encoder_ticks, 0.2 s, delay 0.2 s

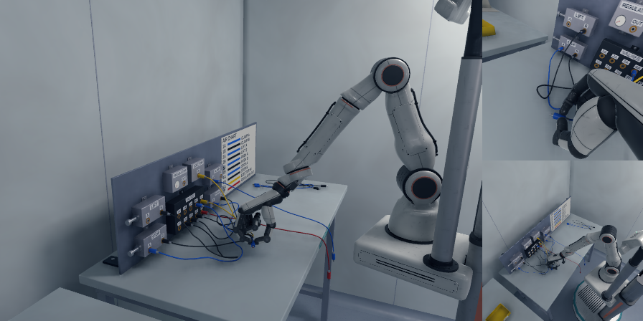R joints -29 14 132 -68 -23 87, 453 359 887, -17 30 -94, 83 56 3, 0, tips 24 52 155, 27 78 157, 9 65 88, -15 62 79, -31 59 72. Torso joints 517. Base. Camera -225 1230 1471, 62 -74 -26, -77 -64 1
1714,2209,3550,1276,1788,3042,0,24,52,155,27,78,157,9,65,88,-15,62,79,-31,59,72,517,0,0,2048

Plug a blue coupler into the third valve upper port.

1561,2112,3551,1332,2163,3138,0,27,71,146,30,60,146,9,64,88,-15,62,78,-30,59,72,516,0,0,2048
